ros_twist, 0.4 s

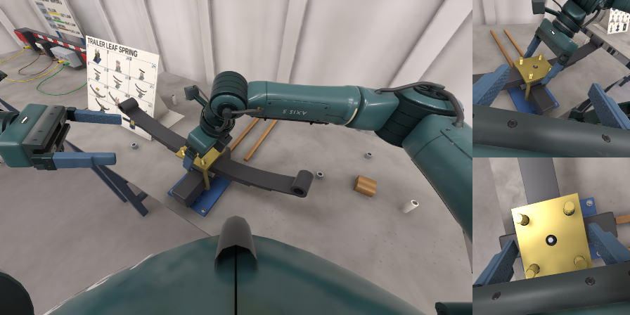R 438 91 136, 23 38 -89, 85 -53 -1, 98. L 362 231 258, 30 -89 -34, -94 -33 4, 110. Base. Head 0 48. Camera 108 0 482, 67 0 -74, 0 -100 0

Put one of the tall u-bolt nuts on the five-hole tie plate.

right_twist: {linear: {x: 0.006, y: -0.018, z: 0.096}, angular: {x: 0.02, y: 0.00, z: -0.02}}
right_gripper: {position: 0.098}
left_twist: {linear: {x: 0.085, y: 0.059, z: -0.074}, angular: {x: 0.23, y: 0.17, z: 0.27}}
left_gripper: {position: 0.058}
cmd_vel: {linear: {x: 0.000, y: 0.000}, angular: {z: 0.000}}
head: {pan: 0.00, tilt: 0.00}
